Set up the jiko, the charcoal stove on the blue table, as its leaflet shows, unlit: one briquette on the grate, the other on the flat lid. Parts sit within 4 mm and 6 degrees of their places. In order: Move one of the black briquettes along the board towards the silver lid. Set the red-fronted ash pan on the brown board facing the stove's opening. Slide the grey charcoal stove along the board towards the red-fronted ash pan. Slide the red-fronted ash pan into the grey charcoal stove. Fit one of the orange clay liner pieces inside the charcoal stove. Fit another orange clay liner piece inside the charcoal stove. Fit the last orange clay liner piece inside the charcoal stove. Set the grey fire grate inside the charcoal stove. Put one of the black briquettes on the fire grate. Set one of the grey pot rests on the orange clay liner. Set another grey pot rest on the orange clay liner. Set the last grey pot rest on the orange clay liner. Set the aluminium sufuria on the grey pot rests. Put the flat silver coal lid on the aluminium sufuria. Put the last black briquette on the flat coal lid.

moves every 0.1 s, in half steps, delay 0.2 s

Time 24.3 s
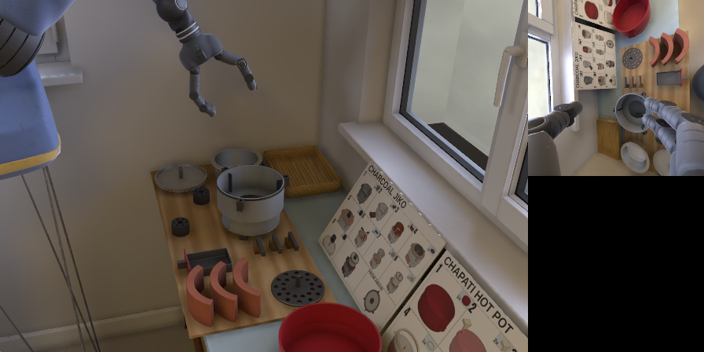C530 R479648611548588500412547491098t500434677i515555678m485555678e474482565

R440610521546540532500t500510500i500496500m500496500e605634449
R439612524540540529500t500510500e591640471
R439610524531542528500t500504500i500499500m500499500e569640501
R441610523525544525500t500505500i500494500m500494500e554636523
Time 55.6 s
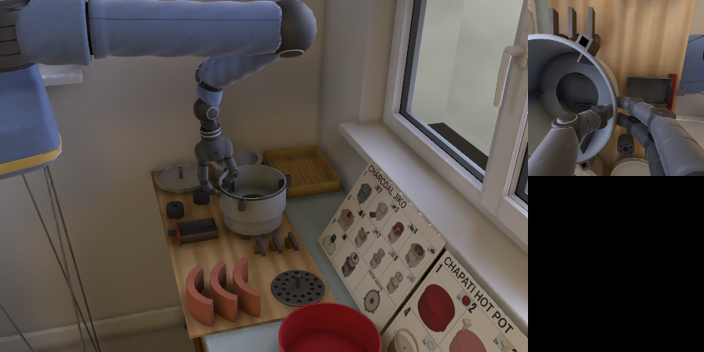C530 R470729634510599503404510474000t500489676i515507677m485507677e515584559

hold
hold
R494498499t500513494i500491496m500493497
R496496500t500499500i500499500m500499500
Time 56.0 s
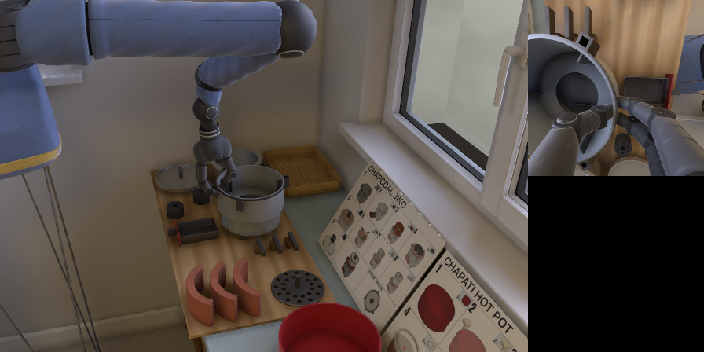C530 R469729634508600502404509474000t500489676i515507677m485507677e515584559

Rt500499500i500501500m500501500
Rt500498500i500503500m500503500
R497496499t500497500i500504500m500504500
R497492499t500493500i500510500m500509500
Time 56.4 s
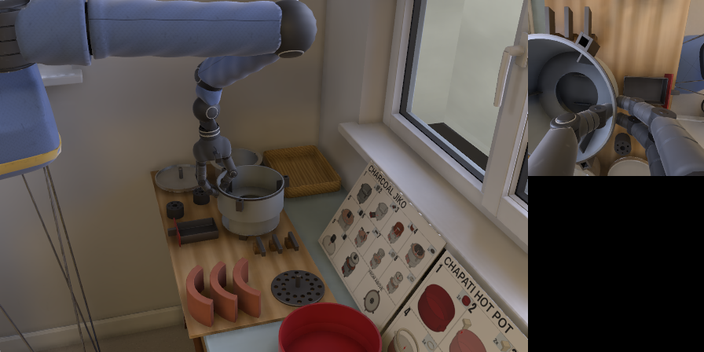C530 R469729634508600502404509474000t500487676i515509678m485509677e515584559

R498476501t500482500i500517501m500517501
R496456500502504499500t500477500i500524500m500524501
R485440495508516495500t500474500i500526500m500526501
R472436489518532491500t500474500i500528500m500528500e510472470
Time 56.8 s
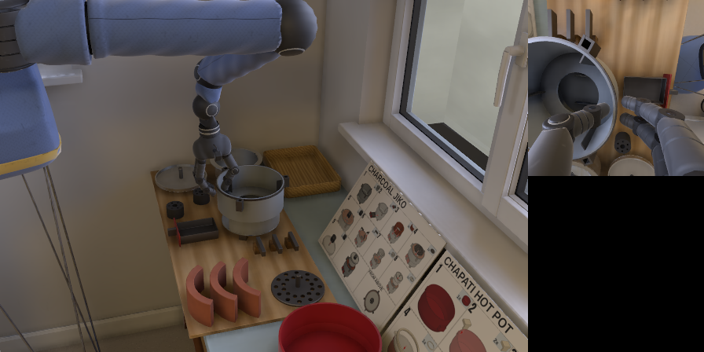C530 R469726634509600502404509474025t500474677i515521678m485521678e515583558

R457462484530552491500t500474500i500528500m500528500e513502461
R446490482541566493500t500478500i500525500m500525500e508540457
R441512478542572502500e507566451
R441518478539572509500e505576452
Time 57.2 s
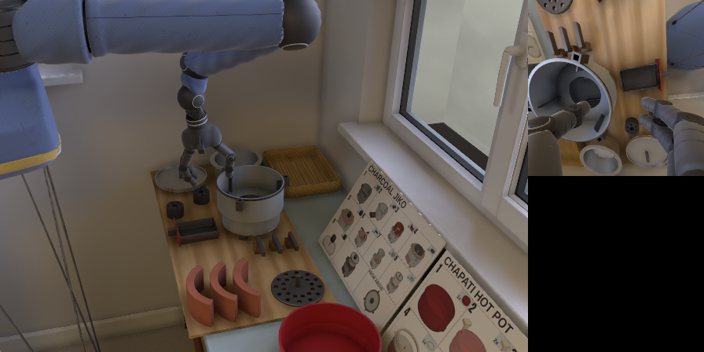C530 R463716632516597515401516505091t500442677i515555679m485555679e516578553

R442520480529570517500e499570465
R442522480521570522500e497560480
R443526481518570524500e494558490
R444532483512568523500e491560501
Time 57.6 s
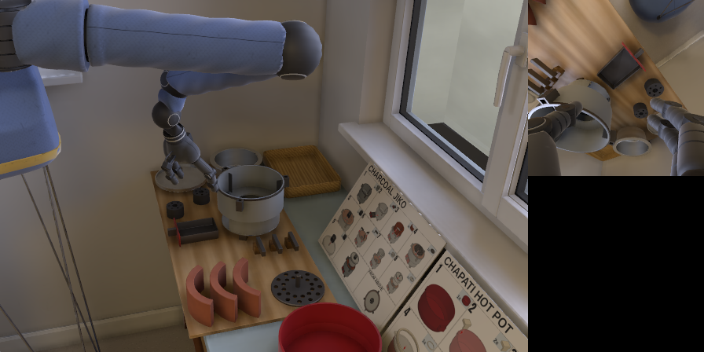C530 R451720627520593529417500556111t500432677i515566678m485566678e517592547

R449556482504564518500e481566531
R457576487494558513500
R468588494486544504500
R482586497479526497500
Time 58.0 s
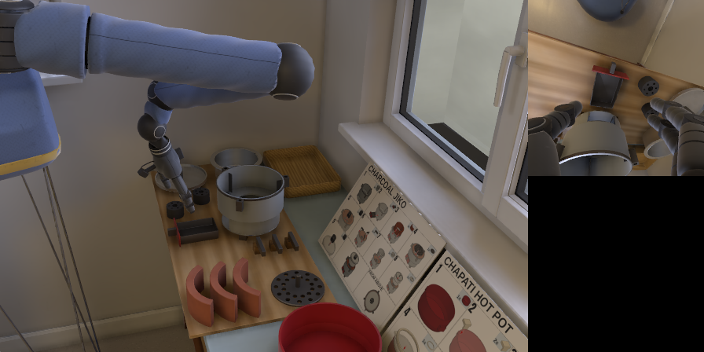C530 R441729623519595526455485588112t500432677i515567678m485566678e514604550

R490566499480512494500e462538578
R496544500484506493500
R498520501491502496500
R498506501496500498500
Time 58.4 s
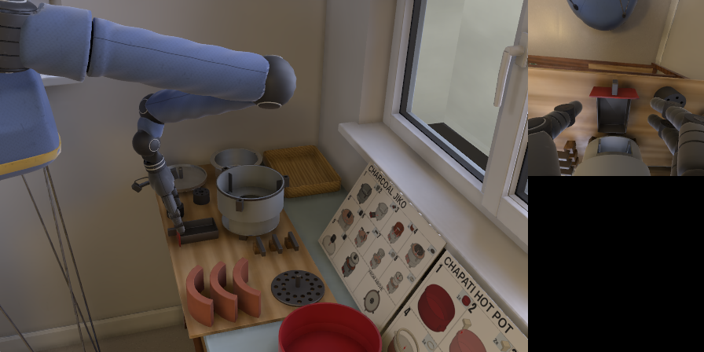C530 R438746622523597510471497596112t500432677i515567678m485566678e506617567

R497498499
hold
hold
hold
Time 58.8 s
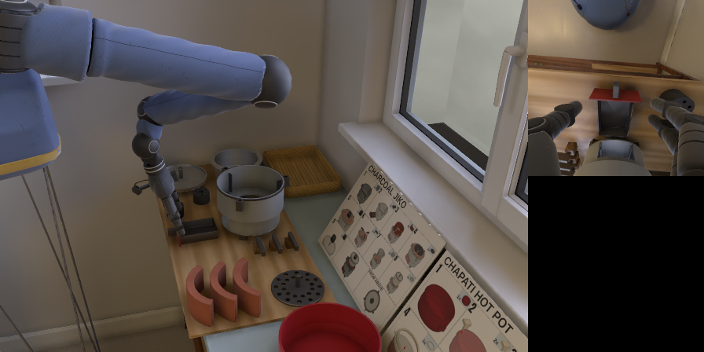C530 R438748622525597507471500596112t500432677i515567678m485566678e504619572

hold
R501512502
R505526504503498501500
R507536503
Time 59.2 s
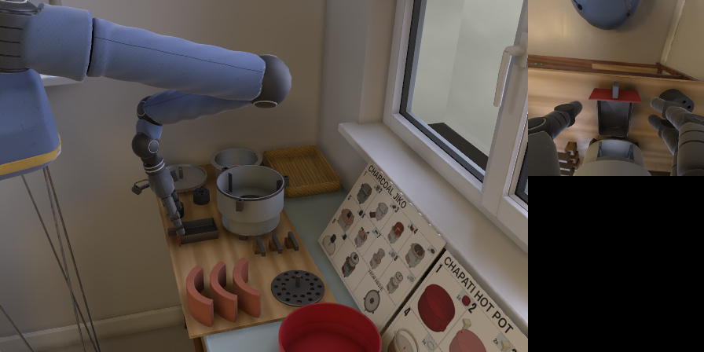C530 R438748623525597507471500596112t500432677i515567678m485566678e504618572

R508538502
R507534503
R505526504
R501512502
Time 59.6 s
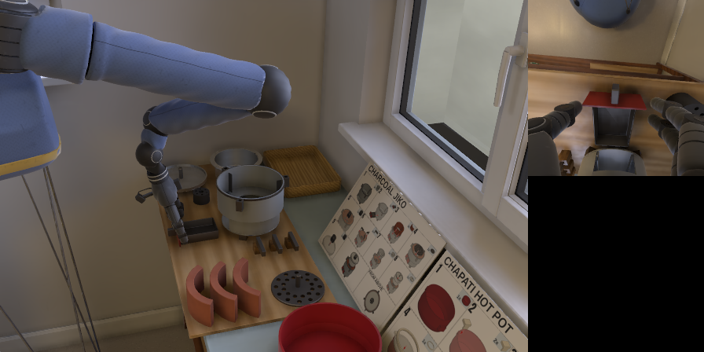C530 R440756623525597508471500596112t500432677i515567678m485566678e503623568

hold
R498498501
hold
hold
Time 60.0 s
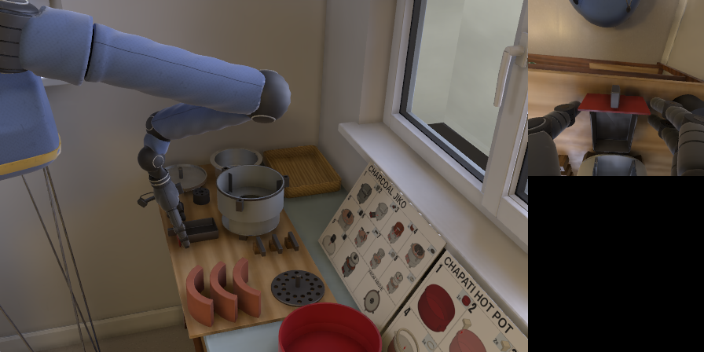C530 R441759623524597508471499596112t500432677i515567678m485566678e503626567

hold
hold
R497498502
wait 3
Rt500507500i500495500m500496500
hold
Rt500505500i500495500m500496500
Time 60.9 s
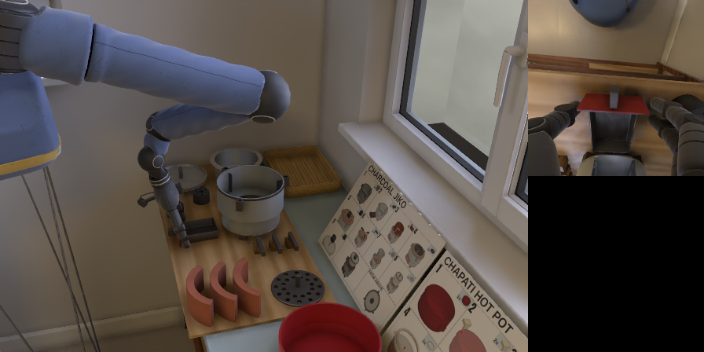C530 R441759624524597508471499596112t500432677i515567678m485566678e503626567

Ri500495500m500496500
Ri500495500m500496500
Rt500501500i500495500m500496500
Rt500503500i500495500m500496500
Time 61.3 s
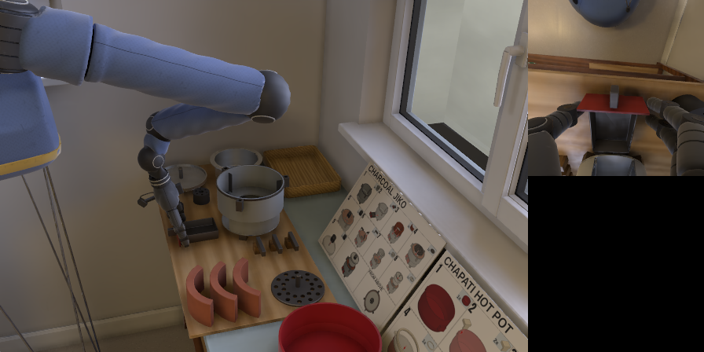C530 R441759624524597508471499596100t500438677i515560678m485561678e503626567

Ri500495500m500496500
Rt500499500i500495500m500496500
Ri500501500m500495500
Ri500501500m500495500
Rm500495500
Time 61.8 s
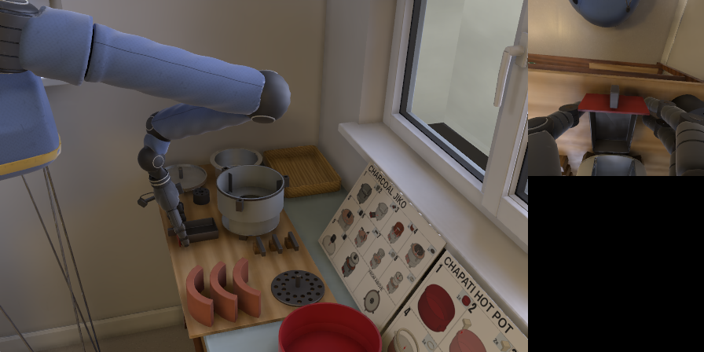C530 R441759624524597508471499596094t500439677i515555678m485556678e503626567

Rm500495500
Rm500495500
Rm500495500
Rm500495500
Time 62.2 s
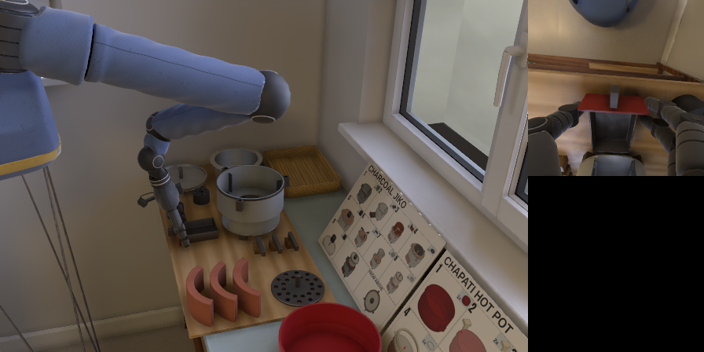C530 R441759624524597508471499596093t500438677i515556678m485550678e503626567

Rm500495500
Rm500495500
Rm500499500
Rt500513500i500492500m500493499
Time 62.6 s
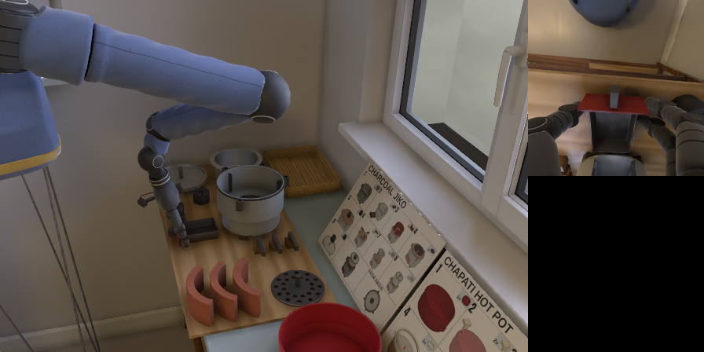C530 R441759624524597508470499596090t500438677i515556678m485544678e503626567

Rt500524498i500484499m500486497
Rt500531496i500478498m500479495
R497488502m500482496e504488502
R496472505t500529496i500475497m500477496e505476508
R496464512499502498500
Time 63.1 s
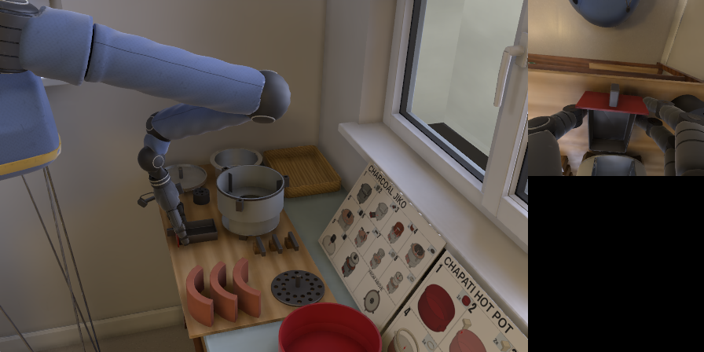C530 R441759624524597508471499596078t500446676i515553678m485540678e503626566

R493466519497506499500
R491476520m500478495
R496486512499502498500
hold
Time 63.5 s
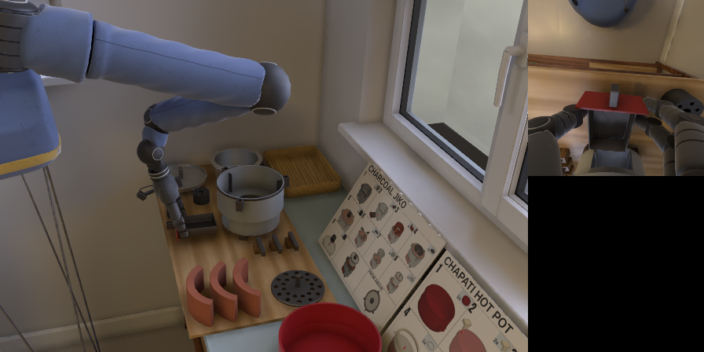C530 R440753626524597507472500596077t500446676i515552678m485540678e503622570

hold
hold
hold
hold
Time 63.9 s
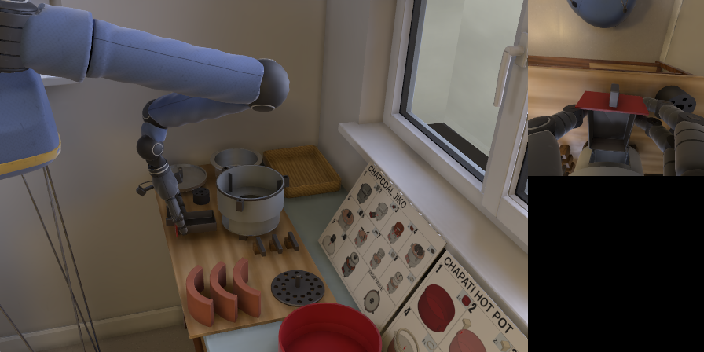C530 R440752627525597507473500596077t500446676i515552678m485540678e502621572

R511496507501494497500
R524496511501490497500
R528496511501492497500
R526496507
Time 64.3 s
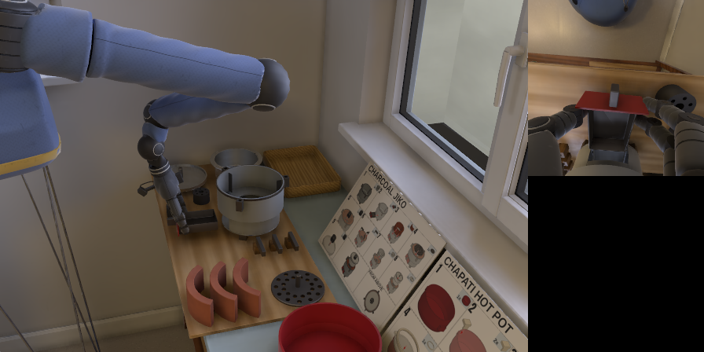C530 R442752628526596508470500596077t500446676i515552678m485540678e503621572

R515496505
R504496502
hold
hold
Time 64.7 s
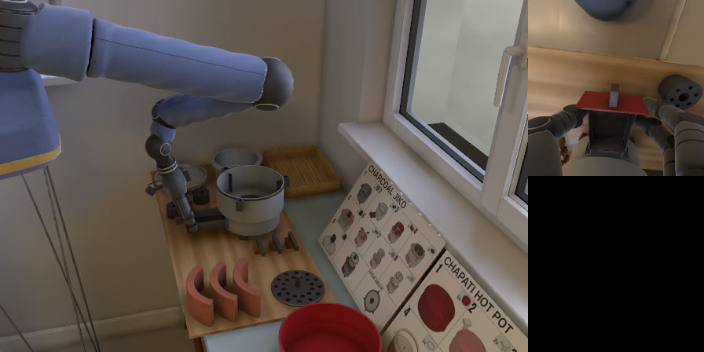C530 R446752630526596508468500595077t500446676i515552678m485540678e504619569

hold
R498498501
R500498500
R504498502
R507496503500500500500
R512496504
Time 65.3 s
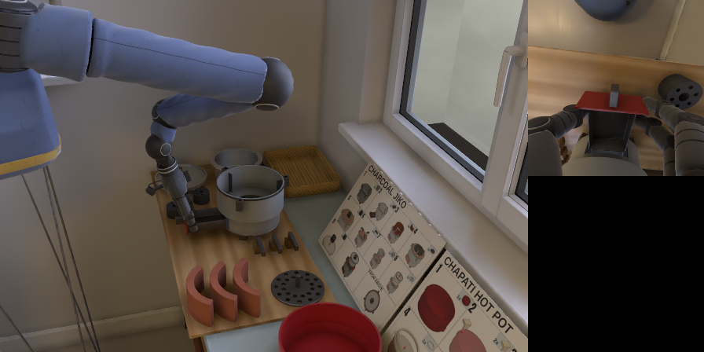C530 R447752630526596509468500595077t500446676i515552678m485540678e505619569

R518496505
R526496507e509488485
R534496509e513482483
R541496512
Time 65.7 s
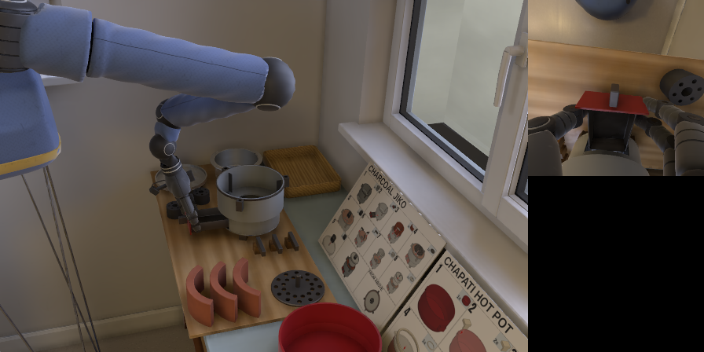C530 R450752631526596509468500595077t500446676i515552678m485540678e506618567

R541496512
R541496512
R541498512
R534498509
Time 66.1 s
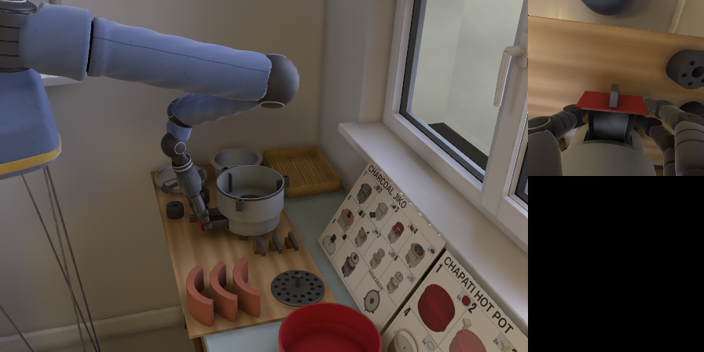C530 R458752633526596508468500595077t500446676i515552678m485540678e508615564

R524498508
R513498506
Re502496496
hold
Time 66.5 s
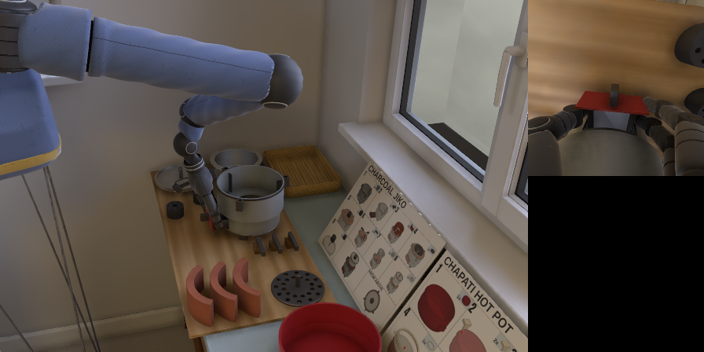C530 R466753635526596508468500595077t500446676i515552678m485540678e509614560

hold
R497496499500500500500t500522497i500482498m500483496
Rt500507500i500494500m500494499
Rt500499500i500501500m500501500
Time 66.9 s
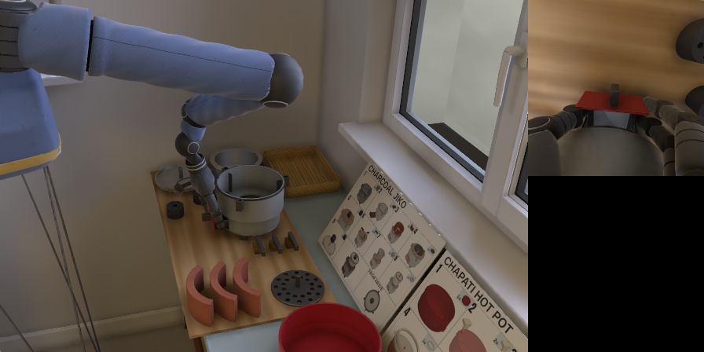C530 R466753635526596508468500595077t500446676i515552678m485540678e509613560

Rt500498500i500502500m500502500
R497498502t500497500i500503500m500503500
Rt500497500i500504500m500504500
Rt500488500i500511500m500520500
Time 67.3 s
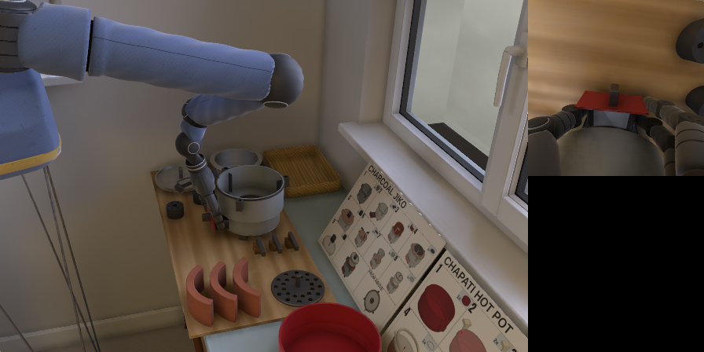C530 R467753635525596508468500595082t500444676i515554678m485542678e509613560

Rt500482500i500519500m500528500
Rt500484500m500525500
Rt500493500i500507500m500514499
hold
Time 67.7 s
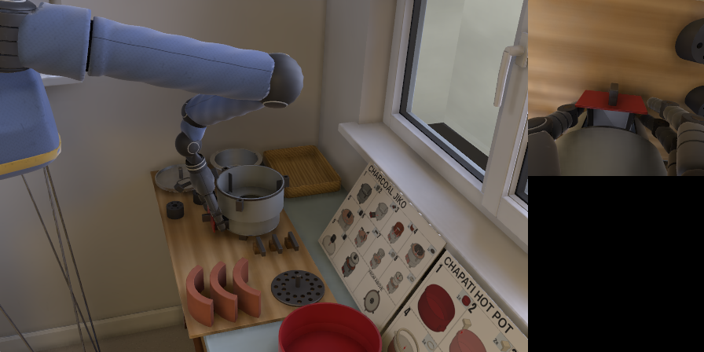C530 R466753635526596508468500595107t500432677i515565679m485559679e509613560

Rt500501500
hold
hold
R494496499
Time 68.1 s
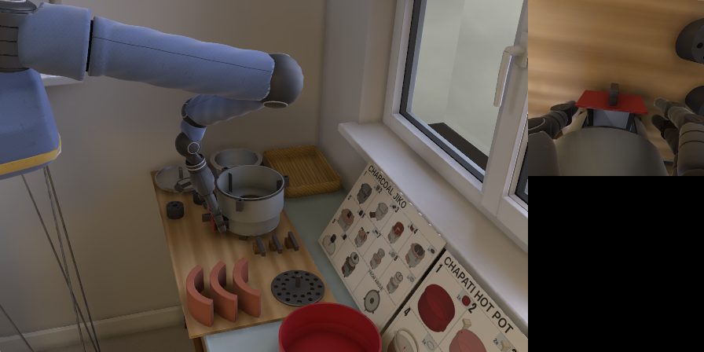C530 R466753635526596508468500595124t500426677i515573678m485573678e509613560

R478498495
R460498492
R447500498e488512526
R445498511
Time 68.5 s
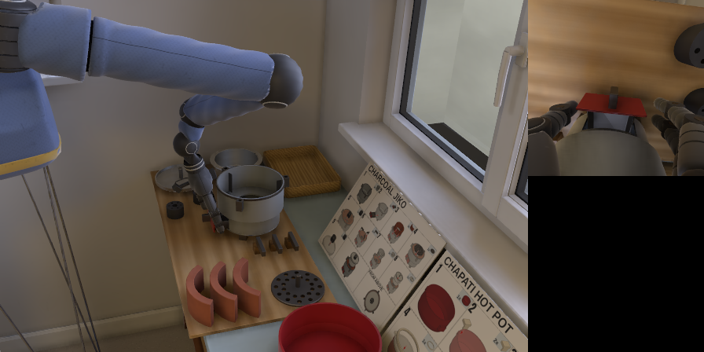C530 R464753634525596509468500595124t500426677i515573679m485573678e509614560

R461498532
R479498546
R504498540
R519498523
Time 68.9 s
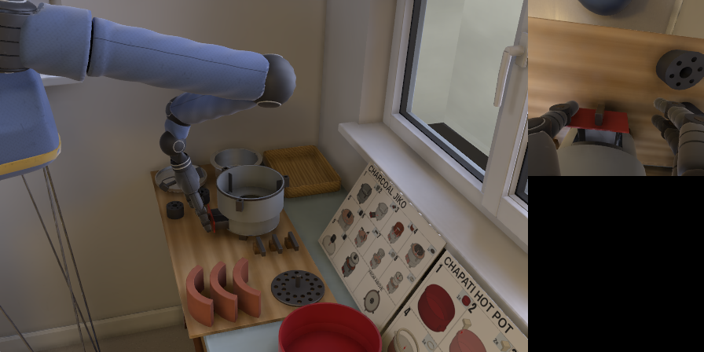C530 R455753638526596509468500595124t500426677i515573679m485573678e506617568

R528498511
R529498508e508488490
R526498507
R521498508
